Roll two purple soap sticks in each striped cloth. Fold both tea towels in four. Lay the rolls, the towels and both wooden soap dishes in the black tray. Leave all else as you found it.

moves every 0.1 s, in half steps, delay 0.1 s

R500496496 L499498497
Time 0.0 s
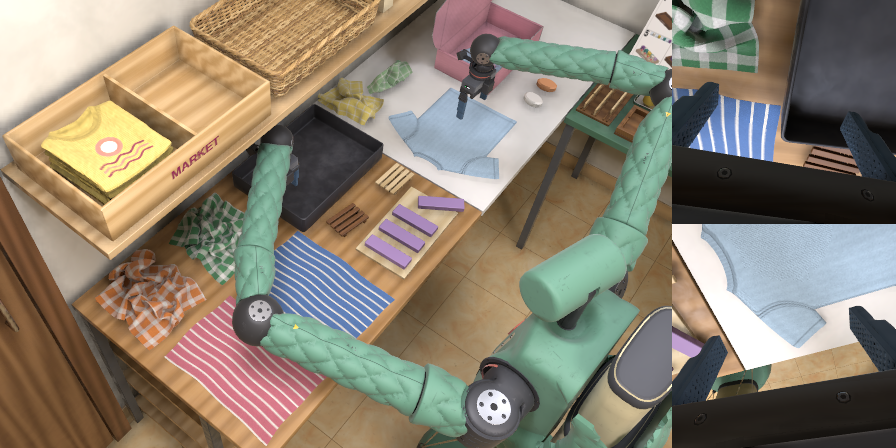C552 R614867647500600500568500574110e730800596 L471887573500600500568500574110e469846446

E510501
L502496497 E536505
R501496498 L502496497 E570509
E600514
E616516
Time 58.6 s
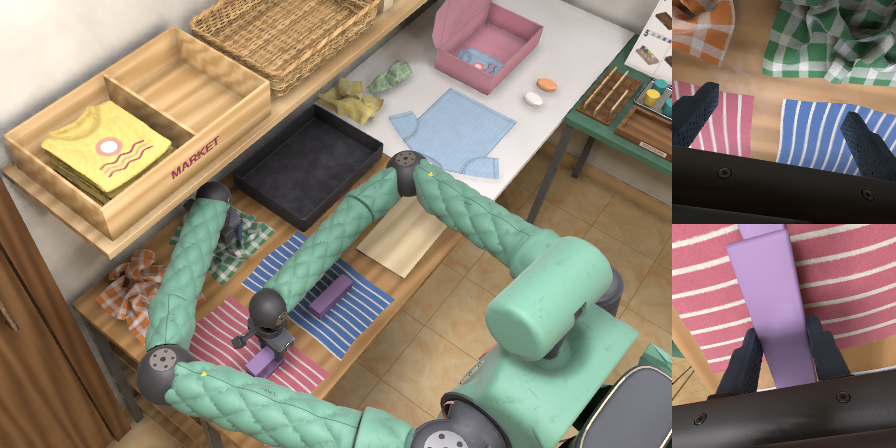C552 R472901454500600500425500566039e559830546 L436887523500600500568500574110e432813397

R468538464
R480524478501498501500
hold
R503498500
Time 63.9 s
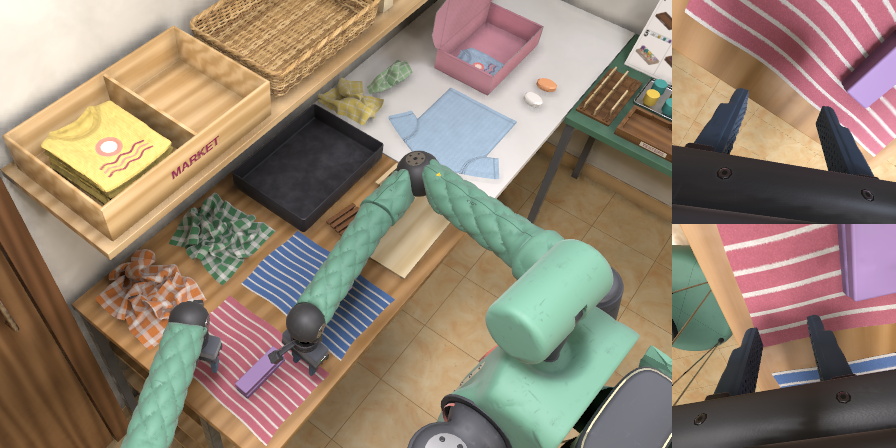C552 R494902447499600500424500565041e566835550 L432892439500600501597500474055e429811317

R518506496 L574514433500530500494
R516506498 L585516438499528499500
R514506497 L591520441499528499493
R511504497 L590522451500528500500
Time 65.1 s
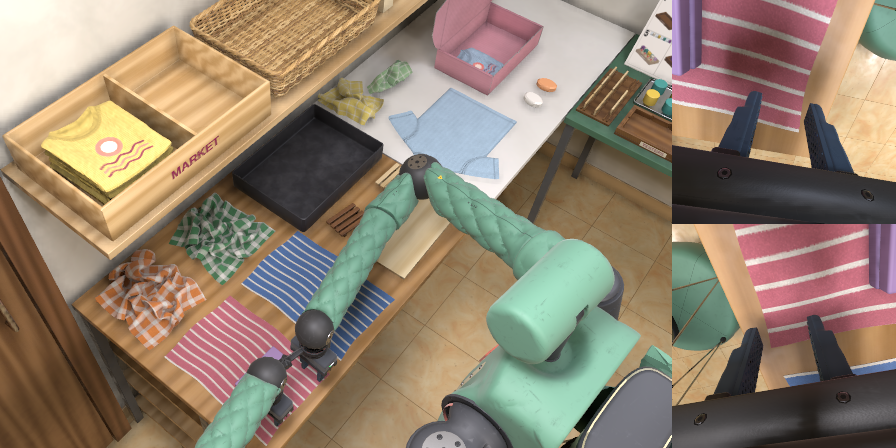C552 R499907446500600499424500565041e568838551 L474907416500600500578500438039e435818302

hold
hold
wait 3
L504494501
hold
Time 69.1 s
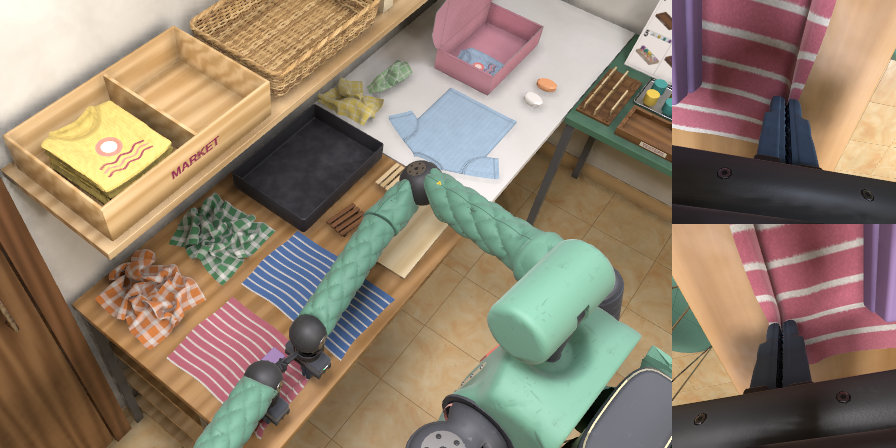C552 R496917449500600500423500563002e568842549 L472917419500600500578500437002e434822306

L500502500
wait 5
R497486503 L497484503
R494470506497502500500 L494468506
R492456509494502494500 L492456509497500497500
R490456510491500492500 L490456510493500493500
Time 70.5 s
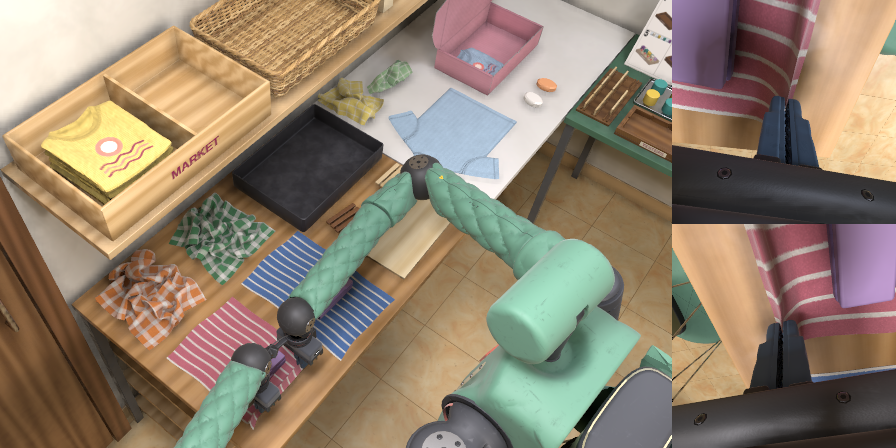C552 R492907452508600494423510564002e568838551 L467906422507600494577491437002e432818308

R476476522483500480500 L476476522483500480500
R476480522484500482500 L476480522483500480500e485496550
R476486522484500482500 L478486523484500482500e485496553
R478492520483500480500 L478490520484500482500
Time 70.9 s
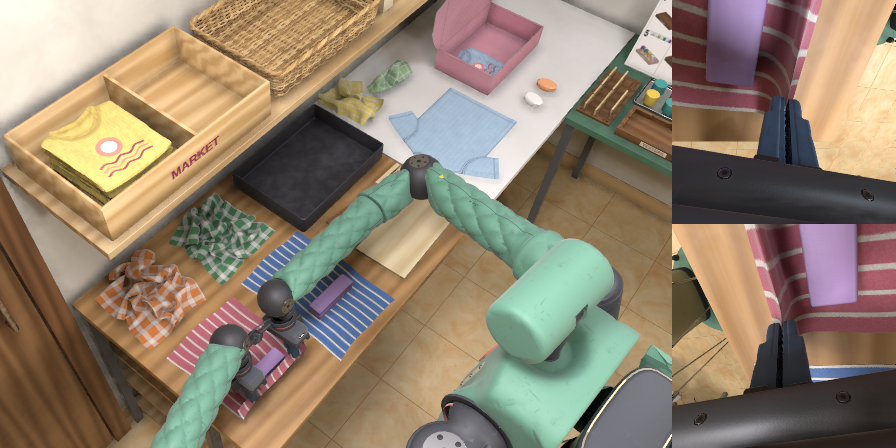C552 R486902456520596483426526562002e568838551 L462902426520597483575474439002e430817316

R479496519483500480500 L479494519483500480500
R482498519484500479500 L480496517483500480500
R480498517484500479500e479514479 L482500519483500480500
R482504519483500480500 L479504519483500480500
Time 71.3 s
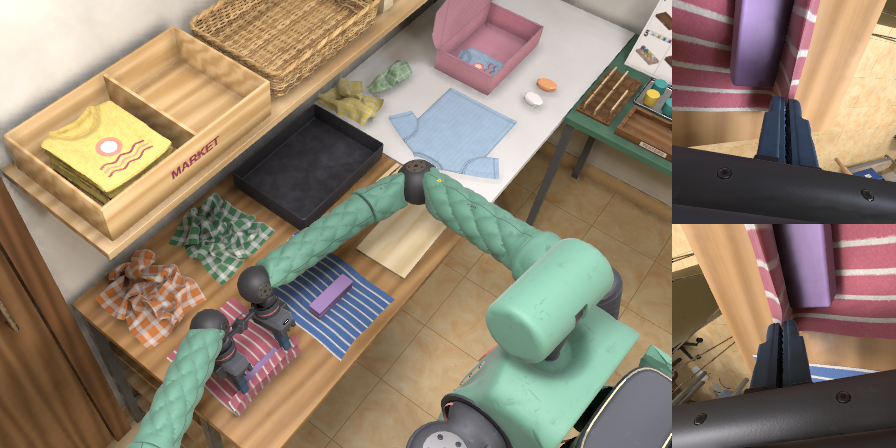C552 R481901460534590472431544557002e566841548 L457901431533590472570457443002e428817325

R480512520484500482500 L478510520483500480500
R482518519484500482500 L482516519484500482500
R489510511490500487500 L489512511490500487500
R496502504
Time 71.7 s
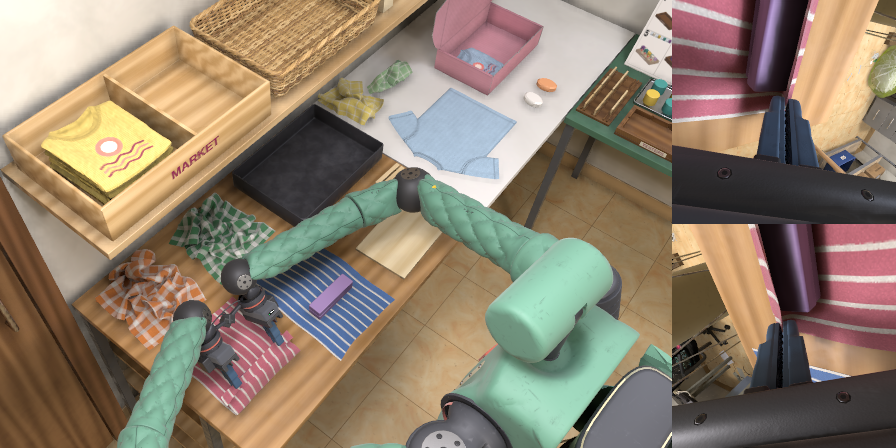C552 R477904464546580462438560551002e563845544 L452904435545581462563441449002e426820335

hold
hold
hold
hold
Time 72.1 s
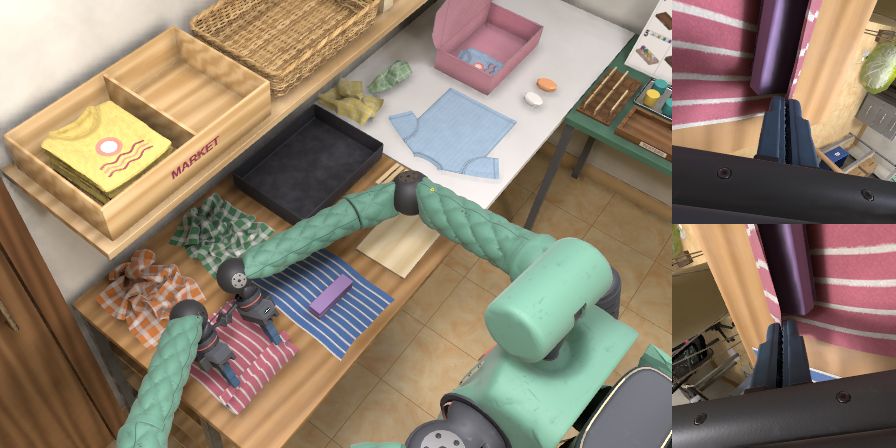C552 R476904465548579460439562550002e562846544 L452904435547579461561439450002e426821336

L501498501
hold
hold
R499502504 L499500504
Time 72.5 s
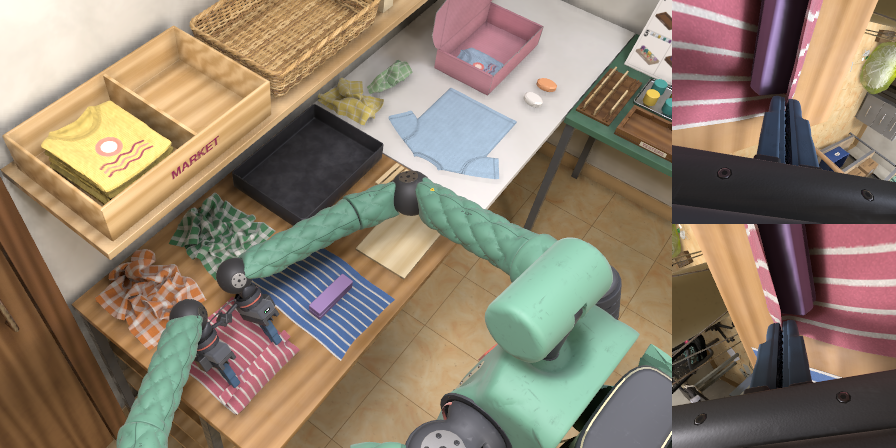C552 R476904465548579460440562550002e562846544 L452904435547579461561439450002e426821336

R496504507 L494504509
R497504506
R500500503
R501498501501500501500
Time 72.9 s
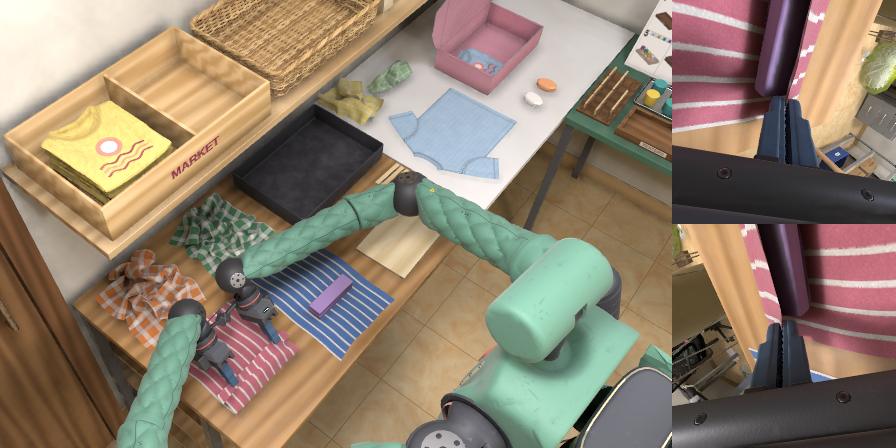C552 R475905466548579460439562550002e562847543 L451905436547579461561438450002e426821337

hold
hold
hold
hold
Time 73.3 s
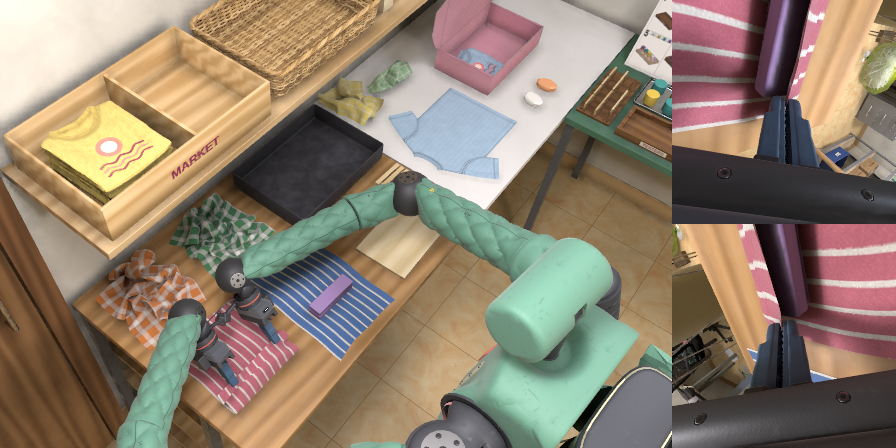C552 R475905466547579461439561550002e562846543 L451905436547579461561439450002e426821337

R503498500500500500514 L500496500500500500514
hold
L503496500
hold
hold
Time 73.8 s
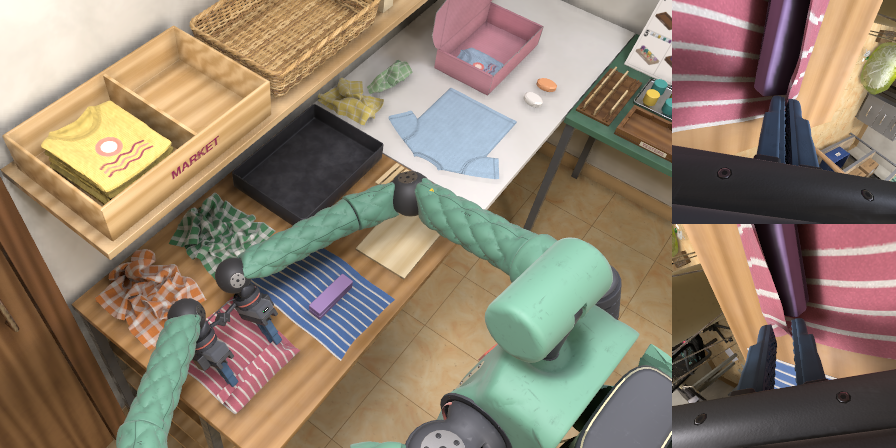C552 R475906466547579461439561550016e562846543 L450905436547579461561439450002e426821337

hold
hold
hold
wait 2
R492498509 L490502510
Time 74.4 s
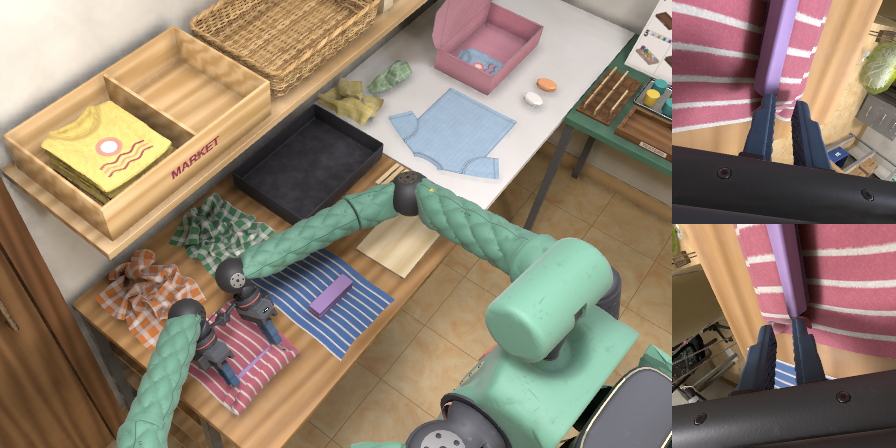C552 R475906466547579461439561550016e562846543 L450905436547579461561439450016e426821337

R479502519500498500500 L478504520499498501500e498506534
R469502526503498506500 L469504526503498506500e498504534
R468500527507500510500 L468500527509500511500e497498525
R471494527514500517500 L469496526514500517500e497492514
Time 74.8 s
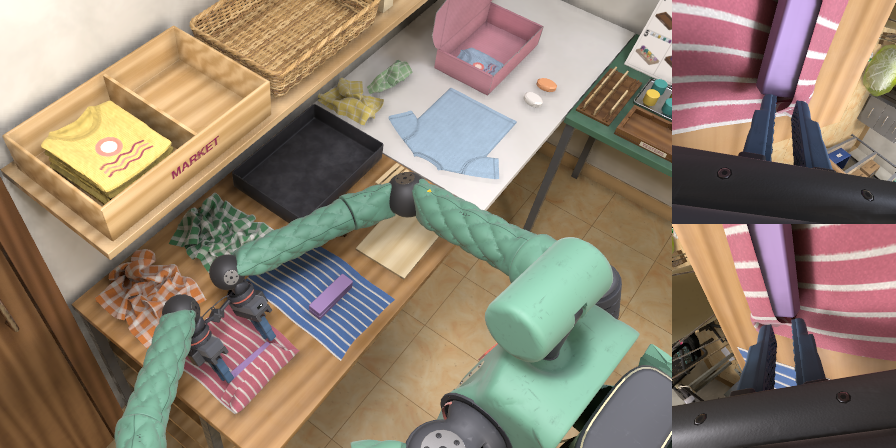C552 R470906470546580462438560551016e560846542 L445907440546580462563441450016e426821340

R472488526519500521500 L472488526517500522500e499494507
R472478526520500525500 L473478524519500524500e500492497
R475474523519500524500 L476474522519500524500e500490494
R485480516513500515500 L483480514513500515500e499490501
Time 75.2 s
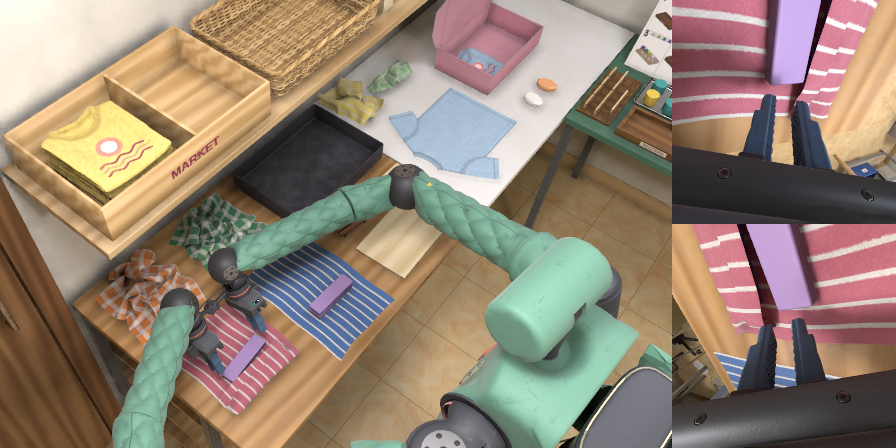C552 R463904475534590473430543557016e559840543 L439904445533590472570457444016e426819339

hold
hold
hold
R507490504509500511500 L506490506509500511500
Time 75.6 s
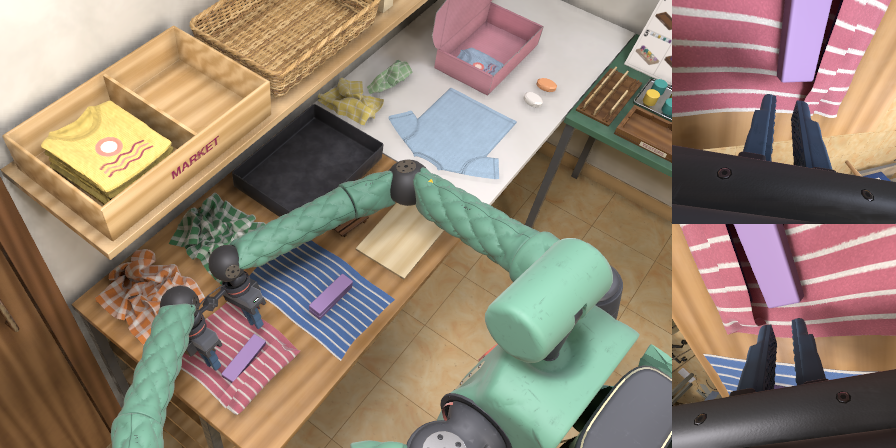C552 R462903476530593476428538559016e559837545 L437903447529593476572462442016e426817338

R514482508517500522500e517476520 L513482510517500522500
R521476512522500529500e526468528 L520476514523500528500
R528480514522500529506e529472528 L524478512523500528506
R531486517522500527500 L528486517523500528500
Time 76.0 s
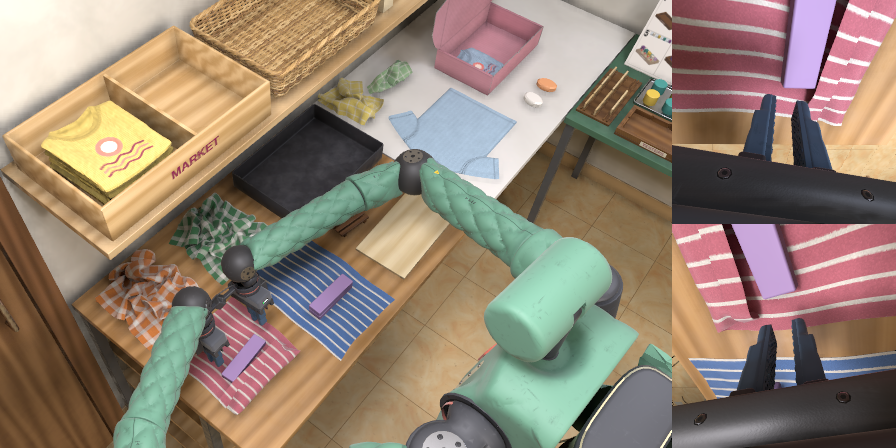C552 R464900478515598487424520562016e563832549 L440900449515598487577480439016e426814334

R534490519520500525500 L531490519522498527500
R544494521514500517500 L541494521514498517500
R555496521507500510500 L553496521507500507500
R571496525503500503500 L568498525
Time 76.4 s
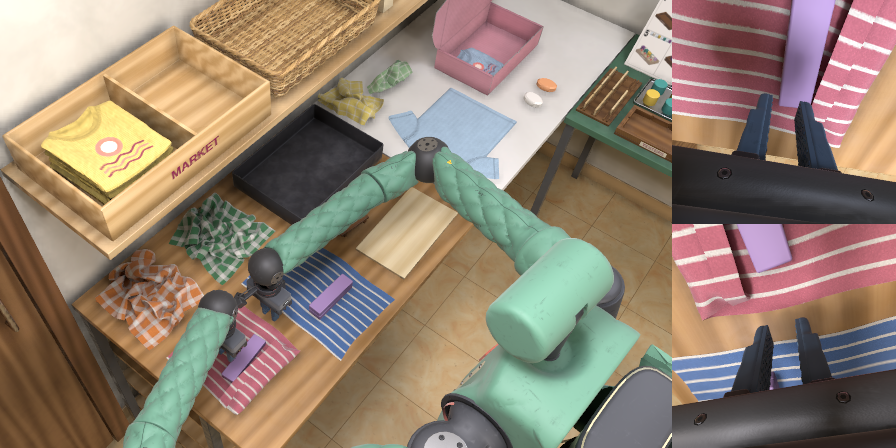C552 R472898482500600499423501563022e572827556 L447898453500600500579499438022e426814331

R584498529 L580498527e494506552
R595498531 L594498530
R604500534e587498540 L601498531
R608500535e590492537 L605498533
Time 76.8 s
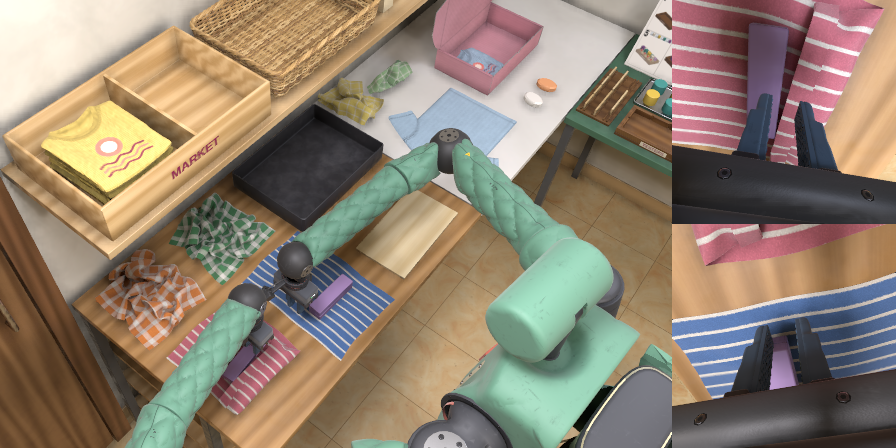C552 R489899488499600500423499563022e586827564 L463899458500600500578500438022e425815340

R612500537 L609498534
R611500535 L609500531
R606500531 L605502527
R601500528 L598502523e507516582
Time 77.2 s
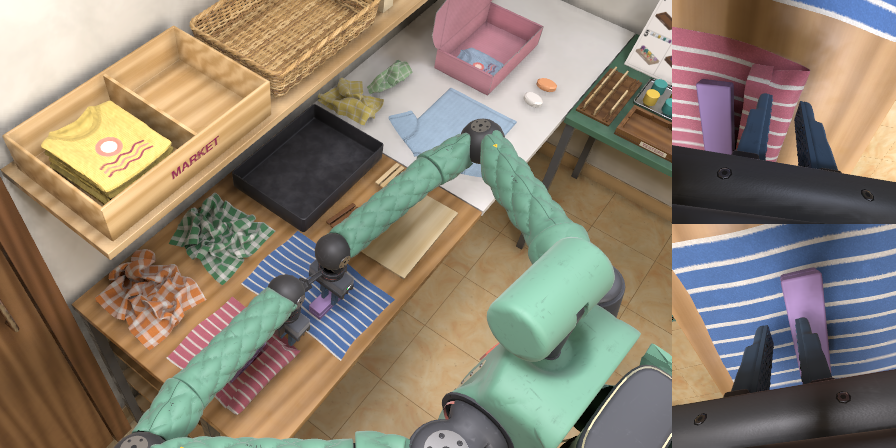C552 R511899496499600500422499563022e607826571 L485899465500600500579500438022e425818355

R594502524 L591502519
R585506519 L584504515
R577510513e571500508 L575508509500498500500
R569518509500502500500e564504503 L568516505500496500500
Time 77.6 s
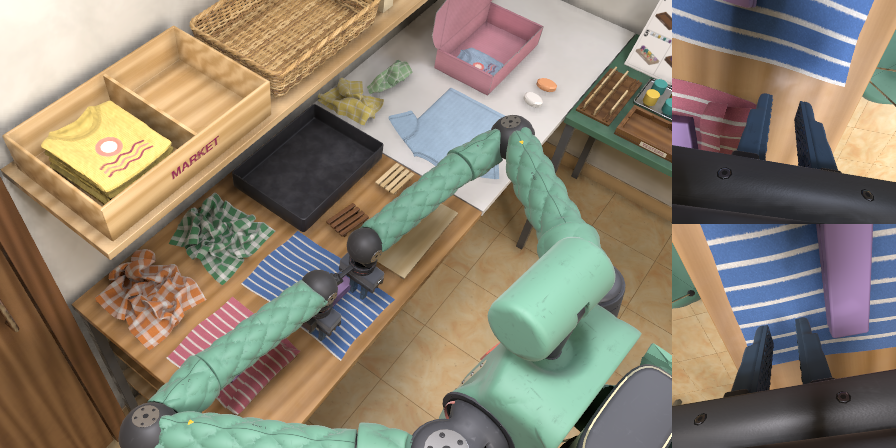C552 R530900500499600500422499563022e627825575 L503900469500600500579500438022e426821370

R565524508e558504501 L565524502
R561530503e554512499 L561530498500496500500
R555530504501502499500 L557532496
R534518500 L534520497
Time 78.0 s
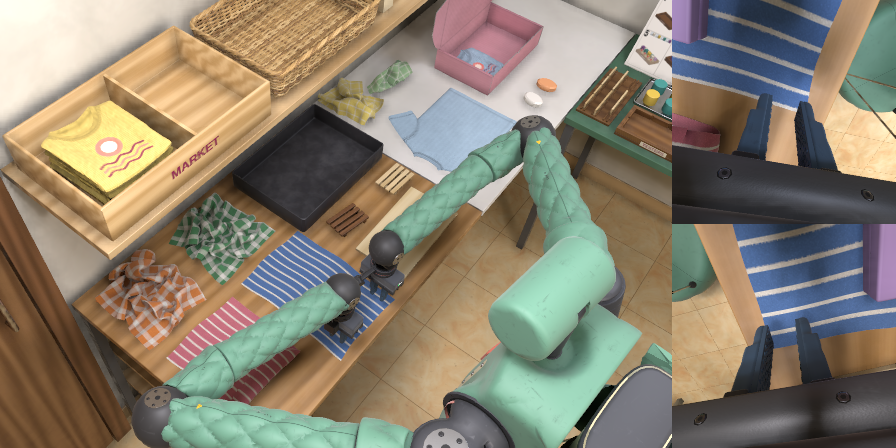C552 R543906502499600500423499564022e641826576 L516906470499600500580500440022e429827381

R513504498 L514506497
hold
hold
R500498497
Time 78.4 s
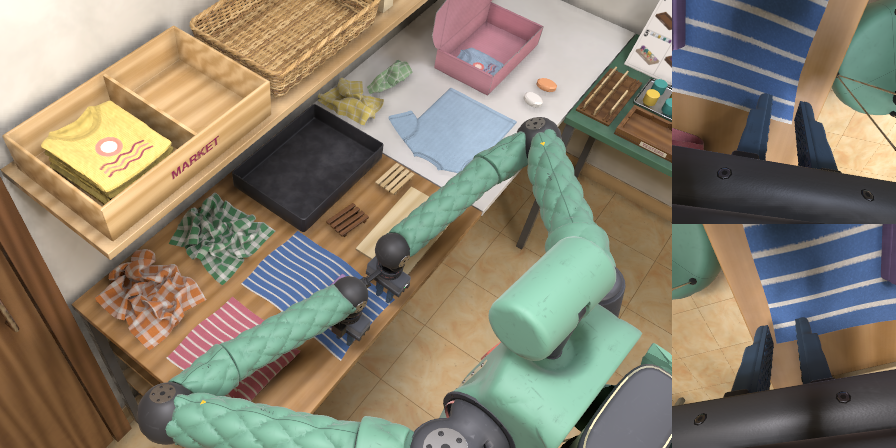C552 R546908503499600500424499565022e644827576 L519908470499600500580500441022e430830384

hold
R500498497 L500496497
R499498496 L499498496
L497498494
